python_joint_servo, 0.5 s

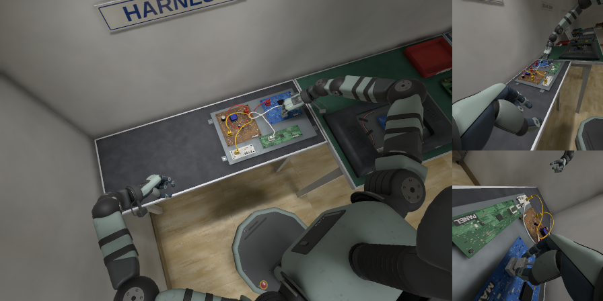R joints 105 66 31 81 6 -33 -125, 488 -395 49, 18 -1 -98, 42 91 6, 8, tips 10 25 104, 13 53 105, 6 37 53, -8 36 47. L joints 99 43 64 64 49 -61 -95, 514 217 189, -50 -34 -80, -56 83 -1, 12, tips 13 -22 104, 12 -57 105, 5 -37 62, -8 -34 55. Torso joints 764. Base. Camera 280 179 985, 25 -24 -94, -67 -74 1
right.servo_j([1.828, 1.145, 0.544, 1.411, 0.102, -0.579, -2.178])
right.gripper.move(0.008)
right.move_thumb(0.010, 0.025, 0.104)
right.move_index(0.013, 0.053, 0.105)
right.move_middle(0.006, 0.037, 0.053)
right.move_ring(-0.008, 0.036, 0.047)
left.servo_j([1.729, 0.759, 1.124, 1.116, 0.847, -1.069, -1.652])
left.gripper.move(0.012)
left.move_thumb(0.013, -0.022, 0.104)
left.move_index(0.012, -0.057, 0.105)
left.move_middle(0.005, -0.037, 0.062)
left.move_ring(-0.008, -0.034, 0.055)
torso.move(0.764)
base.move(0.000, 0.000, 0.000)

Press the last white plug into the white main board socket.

right.servo_j([1.788, 1.136, 0.562, 1.390, 0.097, -0.559, -2.092])
right.gripper.move(0.000)
right.move_thumb(0.015, 0.050, 0.095)
right.move_index(0.018, 0.029, 0.095)
right.move_middle(0.005, 0.037, 0.053)
left.servo_j([1.728, 0.752, 1.122, 1.107, 0.846, -1.073, -1.652])
left.move_thumb(0.013, -0.022, 0.105)
left.move_middle(0.004, -0.037, 0.062)
